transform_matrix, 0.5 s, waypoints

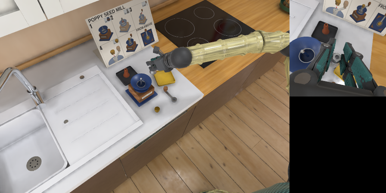R 852 -286 183, 68 -12 -72, -17 -99 0, 21. Camera 469 263 908, 34 -43 -84, -78 -62 0
matrix: 0.714 -0.172 0.679 0.852 -0.126 -0.985 -0.118 -0.286 0.689 -0.001 -0.725 0.183; gripper: 0.021

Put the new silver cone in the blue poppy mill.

matrix: 0.706 -0.224 0.672 0.869 -0.160 -0.975 -0.157 -0.207 0.690 0.003 -0.724 0.209; gripper: 0.000
